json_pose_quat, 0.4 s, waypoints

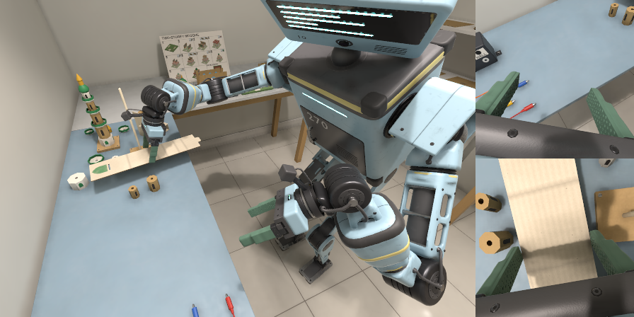R 646 -340 88, 34 -1 -94, -2 -100 0, 89. L 534 168 190, 71 -42 -56, -66 -68 -32, 89. Base. Camera 705 402 626, -39 -65 -65, -86 51 0
{"right": {"position": [0.646, -0.340, 0.088], "rotation": [0.002, 0.985, -0.011, 0.174], "gripper": 0.089}, "left": {"position": [0.534, 0.168, 0.190], "rotation": [0.031, 0.790, -0.397, 0.466], "gripper": 0.089}, "base": [0.000, 0.000, 0.000]}

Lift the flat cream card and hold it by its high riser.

{"right": {"position": [0.645, -0.337, 0.089], "rotation": [0.001, 0.985, -0.026, 0.170], "gripper": 0.086}}
